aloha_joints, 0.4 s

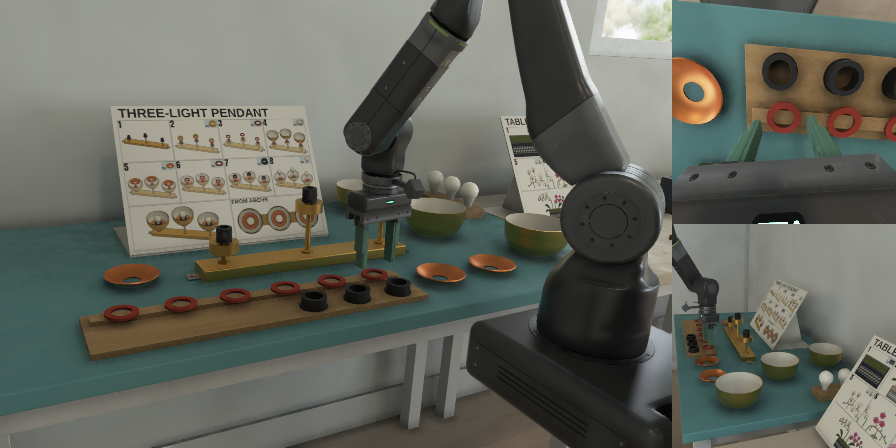R joints -32 35 111 0 35 22, 405 139 52, 0 0 -100, -17 99 0, 56. Torso joints 379. Base. Camera -441 705 416, 83 -47 -29, -48 -88 6
[-0.556, 0.607, 1.932, 0.004, 0.606, 0.387, 0.51, 0.379, 0.000, 0.000, 0.000]

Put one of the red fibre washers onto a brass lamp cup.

[-0.557, 0.658, 1.948, -0.003, 0.532, 0.393, 0.48, 0.379, 0.000, 0.000, 0.000]
